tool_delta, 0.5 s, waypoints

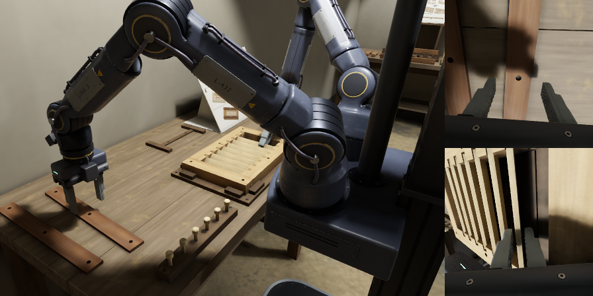R 151 477 1001, -39 71 -59, 39 71 59, 15. L -314 472 647, 0 100 0, 60 0 80, 60. Base. Camera 1338, 1 44 90, 100 -2 0

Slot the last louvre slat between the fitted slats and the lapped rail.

R501500479500500500498 L500500500 B500500500
